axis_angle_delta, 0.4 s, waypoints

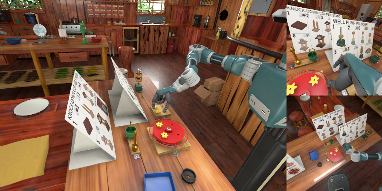R 523 -69 123, 19 38 -91, 92 -40 2, 26, tips 14 19 125, 15 75 126, 7 43 74, -10 41 66, -22 39 59. Base. Camera 587 576 593, 3 -85 -52, -100 -6 4

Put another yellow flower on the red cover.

position: 1.3 -14.6 -1.9; rotation: -0.03 0.01 -1.00 16.6; gripper: 2.6; thumb: 0.0 0.1 0.0; index: 0.0 -0.1 -0.1; middle: 0.0 0.0 -0.1; ring: 0.0 0.0 -0.1; little: 0.0 0.0 -0.1
base: 0.0 0.0 0.0
